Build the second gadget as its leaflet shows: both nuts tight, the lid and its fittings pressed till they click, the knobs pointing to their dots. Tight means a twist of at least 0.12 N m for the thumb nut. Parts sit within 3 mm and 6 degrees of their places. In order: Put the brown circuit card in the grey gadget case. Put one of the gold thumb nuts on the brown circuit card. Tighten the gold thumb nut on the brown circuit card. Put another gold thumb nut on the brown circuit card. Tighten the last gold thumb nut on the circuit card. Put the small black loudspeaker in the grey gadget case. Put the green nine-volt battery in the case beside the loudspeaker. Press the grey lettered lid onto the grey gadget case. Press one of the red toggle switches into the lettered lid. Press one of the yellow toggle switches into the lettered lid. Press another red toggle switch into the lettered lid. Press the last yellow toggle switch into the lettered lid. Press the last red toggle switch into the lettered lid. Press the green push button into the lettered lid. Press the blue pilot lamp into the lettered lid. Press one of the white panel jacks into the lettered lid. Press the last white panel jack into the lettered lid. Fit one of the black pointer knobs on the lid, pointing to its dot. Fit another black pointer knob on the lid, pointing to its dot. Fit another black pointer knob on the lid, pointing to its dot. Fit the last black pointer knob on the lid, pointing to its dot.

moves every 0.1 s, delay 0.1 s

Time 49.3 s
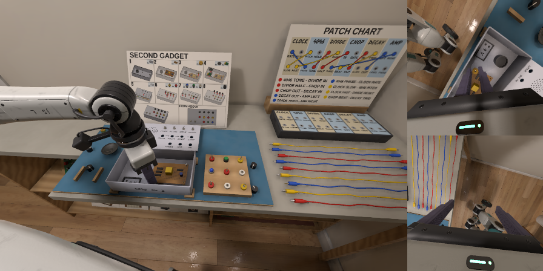C544 R609553253500600500503500400128e630520190 L460606309500600500427500568021e386535296

L500500500500449500500
L500500500500449500500
L500500500500448500500
L500500501500448500500e499497499
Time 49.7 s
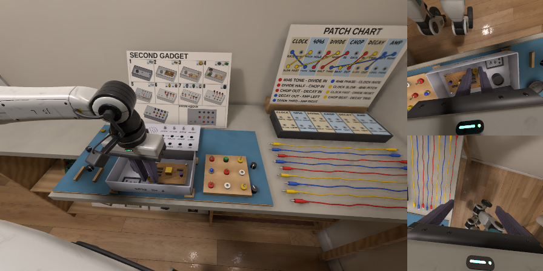C544 R609553253500600500503500400128e630520190 L460606309500600500400500496021e386535296

L500500500500449500500
L500499500500449500500
L500500499500449500500
L500500500500449500500
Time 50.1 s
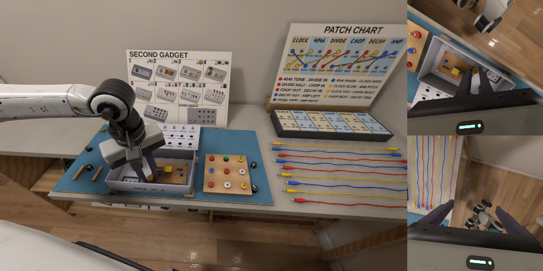C544 R609553253500600500503500400128e630519190 L460605309500600500425500434021e386534295

L500500500500449500500e500498500
L500500500500460500500
L500500500500481500500
hold
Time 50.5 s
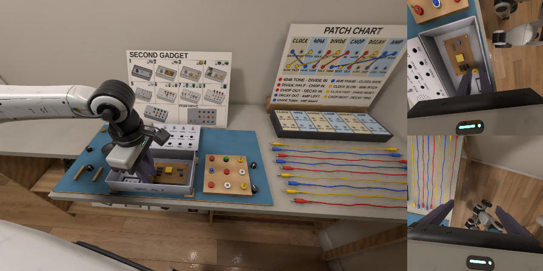C544 R609553253500600500503500400128e630519190 L460605309500600500490500401021e386534295

hold
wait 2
L501501500
hold
hold
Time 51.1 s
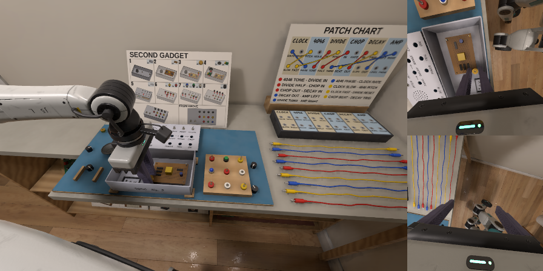C544 R609553253500600500503500400128e630519190 L460605309500600500491500400021e386534296

hold
L500500500500500500479
hold
hold
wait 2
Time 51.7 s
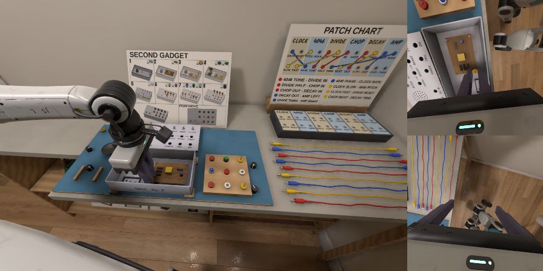C544 R609553253500600500503500400128e630519190 L460605309500600500491500400016e386534296

hold
L500500500500512500500
L500500500500533500500
L500500500500546500500
L500500501500550500500
